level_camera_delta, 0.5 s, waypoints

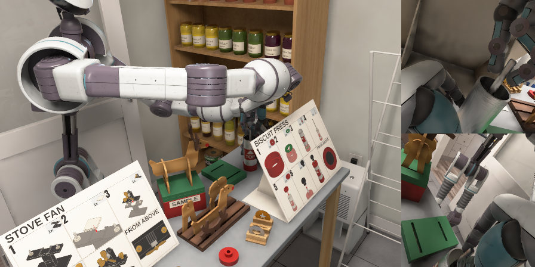R 148 663 1232, -8 100 5, -99 -9 13, 0, tips 23 45 153, 25 73 155, 9 56 78. L 148 774 1241, -51 54 -67, -80 0 61, 26, tips 21 -28 153, 22 -92 154, 9 -56 78. Base. Camera 840, -4 47 88, 100 8 0

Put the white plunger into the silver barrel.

R500462501500500500523t498482499i496517499m500498513 L500500500500500500485t502472493i504528493m500500500 B500500500
